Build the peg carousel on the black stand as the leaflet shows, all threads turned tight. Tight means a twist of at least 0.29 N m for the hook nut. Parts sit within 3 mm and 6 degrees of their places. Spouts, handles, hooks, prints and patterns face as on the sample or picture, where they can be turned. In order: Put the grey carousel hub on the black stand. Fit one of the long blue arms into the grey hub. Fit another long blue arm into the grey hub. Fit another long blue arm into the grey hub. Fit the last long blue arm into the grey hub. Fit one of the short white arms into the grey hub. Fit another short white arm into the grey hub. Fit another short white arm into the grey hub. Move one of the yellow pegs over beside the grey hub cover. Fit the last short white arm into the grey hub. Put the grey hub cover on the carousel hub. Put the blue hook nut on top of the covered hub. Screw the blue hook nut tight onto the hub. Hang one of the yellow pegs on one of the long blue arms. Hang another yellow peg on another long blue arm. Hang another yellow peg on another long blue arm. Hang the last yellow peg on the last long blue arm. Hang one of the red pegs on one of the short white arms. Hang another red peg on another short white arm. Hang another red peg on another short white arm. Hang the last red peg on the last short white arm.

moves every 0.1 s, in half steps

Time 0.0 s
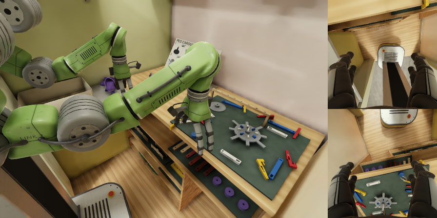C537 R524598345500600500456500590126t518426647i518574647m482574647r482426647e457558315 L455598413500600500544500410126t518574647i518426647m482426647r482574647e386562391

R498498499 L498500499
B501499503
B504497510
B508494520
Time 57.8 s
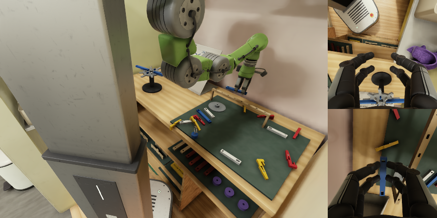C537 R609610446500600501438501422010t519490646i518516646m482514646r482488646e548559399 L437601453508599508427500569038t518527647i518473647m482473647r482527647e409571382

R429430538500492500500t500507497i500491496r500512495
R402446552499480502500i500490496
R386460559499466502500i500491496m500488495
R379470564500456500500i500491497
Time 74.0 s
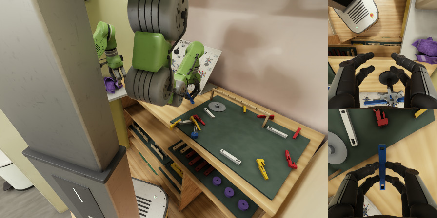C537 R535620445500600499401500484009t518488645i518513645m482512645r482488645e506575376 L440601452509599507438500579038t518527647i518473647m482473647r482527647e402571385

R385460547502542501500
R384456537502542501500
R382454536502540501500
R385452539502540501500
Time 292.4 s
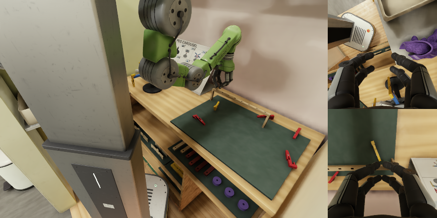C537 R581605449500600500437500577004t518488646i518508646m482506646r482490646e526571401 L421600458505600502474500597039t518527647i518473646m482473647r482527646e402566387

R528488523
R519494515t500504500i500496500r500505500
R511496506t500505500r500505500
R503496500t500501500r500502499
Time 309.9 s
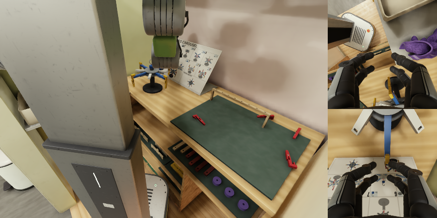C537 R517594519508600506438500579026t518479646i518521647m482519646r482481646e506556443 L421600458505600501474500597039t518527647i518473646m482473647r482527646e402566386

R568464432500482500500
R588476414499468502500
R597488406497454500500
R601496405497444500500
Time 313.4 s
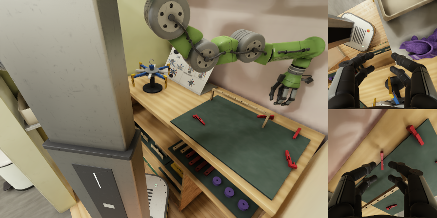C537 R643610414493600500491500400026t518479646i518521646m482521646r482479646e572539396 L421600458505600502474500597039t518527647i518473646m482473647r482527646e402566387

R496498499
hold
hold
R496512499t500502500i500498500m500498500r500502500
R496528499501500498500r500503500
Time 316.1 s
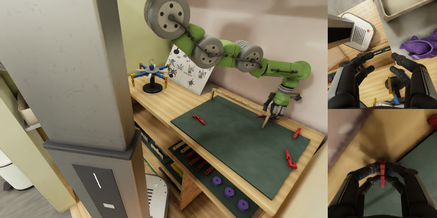C537 R642634415493600501491500400008t518489646i518513646m482511646r482489646e574548397 L421600458505600502474500597039t518527647i518473646m482473647r482527646e402566387

Rm500497499
hold
hold
R497488497
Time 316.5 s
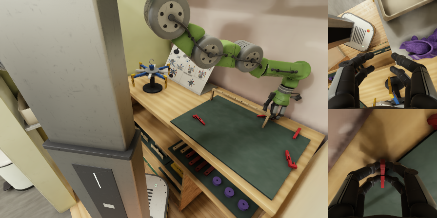C537 R642633414493600501491500400008t518489647i518513647m482511646r482489646e574548397 L421600458505600502474500597039t518527647i518473646m482473647r482527646e402566387

R497476497e493508499
R497462497e488512498
R497450500
R497436500
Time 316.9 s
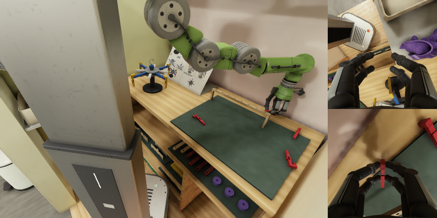C537 R642625415493600501491500400008t518489647i518513647m482511646r482489646e572550396 L421600458505600502474500597039t518527647i518473646m482473647r482527646e402566387

R496428499500502500500
R495430496500510500500
R493436496500522500500
R484446495500542500500
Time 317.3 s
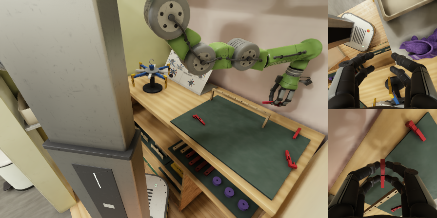C537 R641610414495600502479501402008t518489647i518513647m482511646r482489646e570546395 L421600458505600502474500597039t518527647i518473646m482473647r482527646e402566387

R471456494498562499500
R454468490498574499500
R439474489500580500500
R426482486499584502500
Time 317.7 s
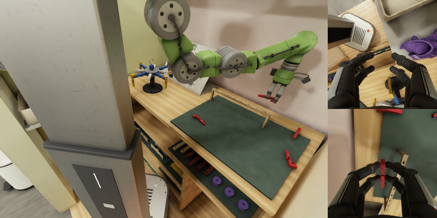C537 R631603413498600504430501429008t518489647i518513647m482511646r482489646e560552393 L421600458505600502474500597039t518527647i518473646m482473647r482527646e402566387

R417488484497584500500e428534487
R413494486497584500500
R415500487499584502500
R415506487497584503500i500495498
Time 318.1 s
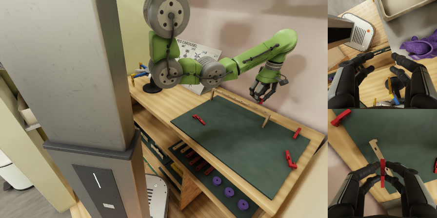C537 R613602410501600503401502485008t518489647i518513647m482511646r482489646e543561390 L421600458505600501474500597039t518527647i518473646m482473647r482527646e402566387

R415508487497584503500
R415514490497584503500
R417520491497584503500
R421528495499582504500
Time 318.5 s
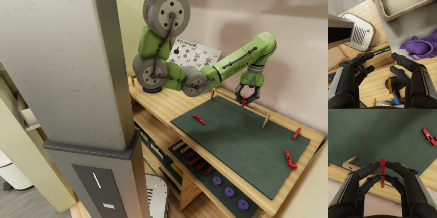C537 R595605408502600501412501547008t518489647i518513647m482511646r482489646e527569387 L421600457505600502474500597039t518527647i518473646m482473647r482527646e402566387

R429536499499576504500
R442544504498558506500
R458548510499540504500
R476542514499522502500
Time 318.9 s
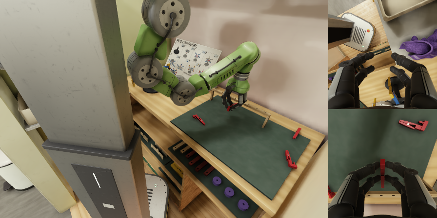C537 R584615409500600500437500577008t518489647i518513647m482511646r482489646e516578385 L421600457505600502474500597039t518527647i518473646m482473647r482527646e402566387

R488532518
R502522520
R515514523
R527504527
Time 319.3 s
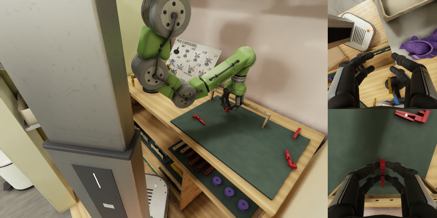C537 R585619414500600500437500578008t518489647i518513647m482511646r482489646e518582386 L421600457505600502474500597039t518527647i518473646m482473647r482527646e402566387

R537496530
R534478528
R526460522
R520450516
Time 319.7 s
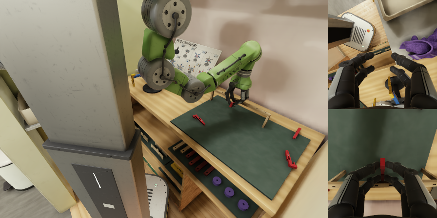C537 R593614420500600500437500578008t518489647i518513646m482510646r482490646e526578390 L421600458505600502474500597039t518527647i518473646m482473647r482527646e402566387

R520448516
R525454520
R531462525
R533474527
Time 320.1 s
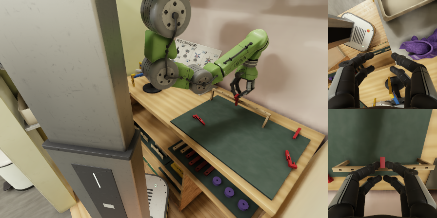C537 R599605425500600500437500578008t518489647i518513646m482509645r482491645e533570394 L421600457505600502474500597039t518527647i518473646m482473647r482527646e402566387

R531486523
R523492519
R514494511
R505496504
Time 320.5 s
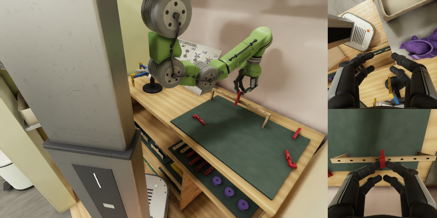C537 R604604429500600500437500578008t518489647i518513646m482509645r482491645e539568397 L421600458505600502474500597039t518527647i518473646m482473647r482527646e402566387

hold
hold
hold
hold
hold
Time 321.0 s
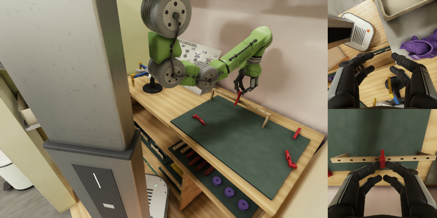C537 R604603429500600500437500578008t518489647i518513646m482509645r482491645e539568398 L421600458505600502474500597039t518527647i518473646m482473647r482527646e402566387

hold
R482496488
R465494479
R451484491
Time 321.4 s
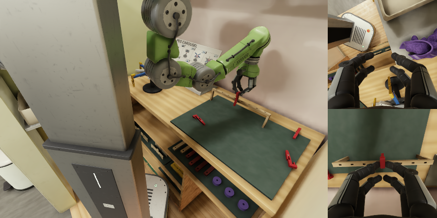C537 R599603427500600500437500578008t518489647i518513646m482509645r482491645e536568396 L421600458505600501474500597039t518527647i518473646m482473647r482527646e402566387

R440472513500496500500
R436462546500486500500
R435456576500476500500
R431460594500464500500
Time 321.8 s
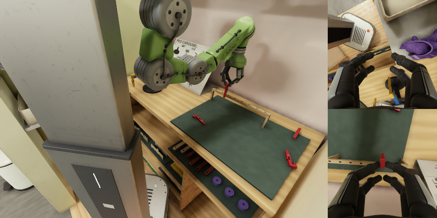C537 R585594439501600500427501569008t518489647i518513646m482509645r482491645e527562397 L421600457505600502474500597039t518527647i518473646m482473647r482527646e402566387

R426468600502454501500
R419474596502450501500
R410478592503448500500
R402480585504448501500
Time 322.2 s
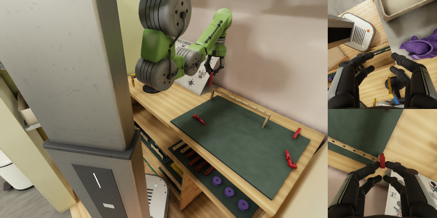C537 R567589460501600501407501537008t518489647i518513646m482509645r482491645e522556403 L421600458505600502474500597039t518527647i518473646m482473647r482527646e402566387

R399480580504450501500
R395482574503450500500
R394482573503448500500
R392482569503448503500
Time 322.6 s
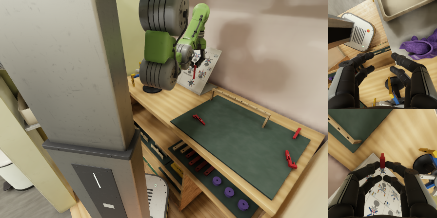C537 R544586477501600503400501498008t518489647i518513646m482509645r482491645e516553409 L421600458505600502474500597039t518527647i518473646m482473647r482527646e402566387

R390480565503450503500
R387478560503450503500
R384478553503448503500
R381476542503448503500
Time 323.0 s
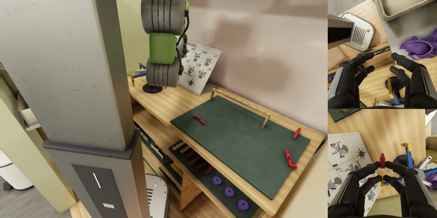C537 R519581490499600503408500460008t518489647i518513646m482509645r482491645e509549417 L421600458505600502474500597039t518527647i518473646m482473647r482527646e402566387

R377476531503450503500
R372480517503448503500
R371486503503448503500
R372492489503450503500
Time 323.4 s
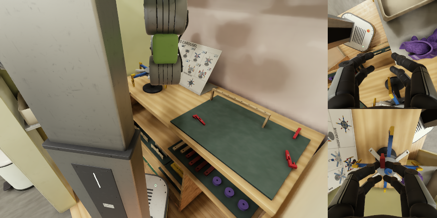C537 R490578493496600504430500428008t518489647i518513646m482509645r482491645e500545420 L421600458505600502474500597039t518527647i518473646m482473647r482527646e402566387

R373498481502450504500e458494491
R372500486500448503500
R373506497500448503500
R379524515502452504500
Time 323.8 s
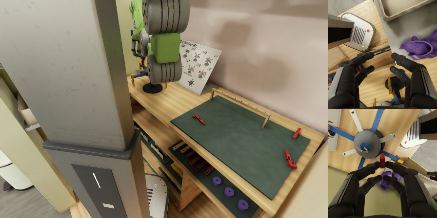C537 R462579492494600502463500407008t518489647i518513646m482509645r482491645e489544421 L421600457505600502474500597039t518527647i518473646m482473647r482527646e402566386

R391542532502454504500e450516545
R420556538500464503500e463516539
R448562535502476504500
R478554524
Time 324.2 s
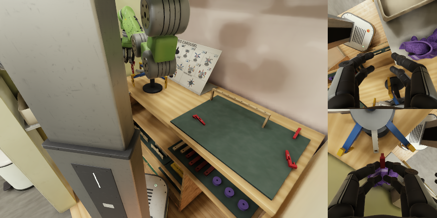C537 R446592499492600500487499401008t518489647i518513646m482509645r482491645e480547430 L421600458506600502474500597039t518527647i518473646m482473647r482527646e402566387

R498540512503498503500
R509528502
R510520500
Ri500496499
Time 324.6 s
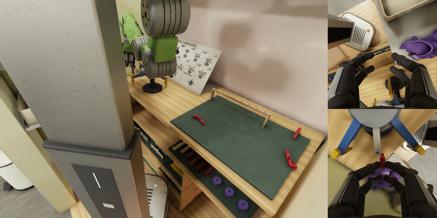C537 R447597500492600501487500401008t518489647i518513646m482509645r482491645e480552430 L421600457505600502474500597039t518527647i518473646m482473647r482527646e402566386

hold
R501500498
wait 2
R503498497
hold
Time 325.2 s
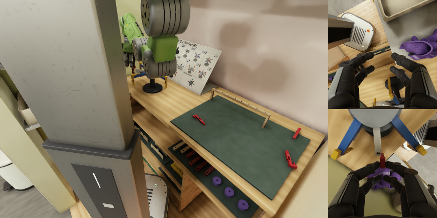C537 R447598501492600501487500401008t518489647i518513647m482509645r482491645e481552430 L421600458505600502474500597039t518527647i518473646m482473647r482527646e402566387

hold
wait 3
R505500497
hold
hold
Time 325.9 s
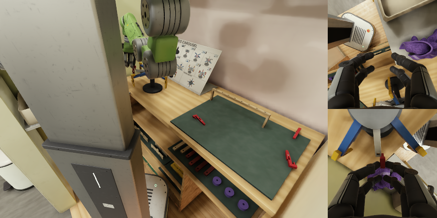C537 R447598500492600501487500401008t518489647i518513647m482509645r482491645e481552430 L421600458505600502474500597039t518527647i518473646m482473647r482527646e402566387

hold
R509496505499498504500
R518494510498498509500
R516496508500498510500
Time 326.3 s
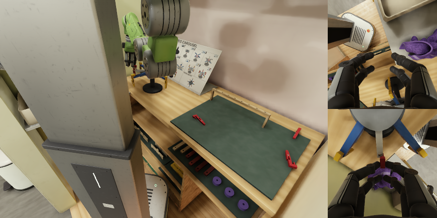C537 R449597502489599500487499401008t518489647i518513647m482509645r482491645e482552431 L421600458506600502474500597039t518527647i518473646m482473647r482527646e402566387

R512500504
hold
R501500498
R500502497
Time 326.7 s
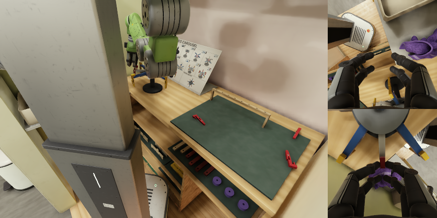C537 R450598503486599500488499401008t518489647i518513647m482509645r482491645e484553431 L421600458505600502474500597039t518527647i518473646m482473647r482527646e402566387

R500506497
R501510498
R501510498
R501510498
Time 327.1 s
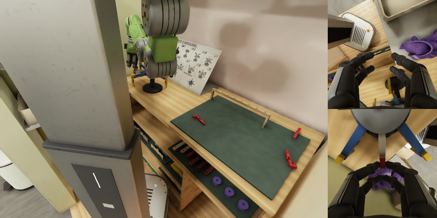C537 R450599503486599500488499401008t518489647i518513647m482509645r482491645e484554431 L421600458505600502474500597039t518527647i518473646m482473647r482527646e402566387

R503510497
R503506497
hold
hold
